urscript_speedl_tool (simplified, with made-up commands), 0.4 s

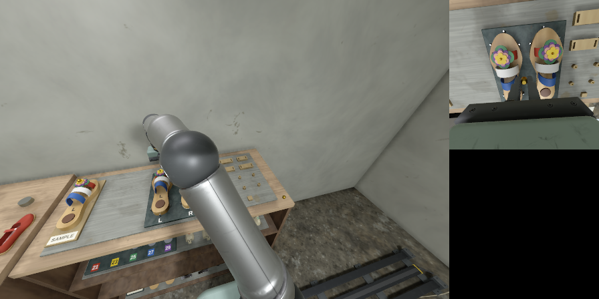R -255 480 491, 1 100 0, 97 -1 24, 14. Base. Camera 624, 0 60 80, 100 0 0

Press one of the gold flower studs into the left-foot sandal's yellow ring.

speedl(in_tool([0.094, -0.112, 0.038, 0.00, 0.00, 0.00]), a=5)
rq_move(255)
set_base([0.000, 0.000, 0.000])
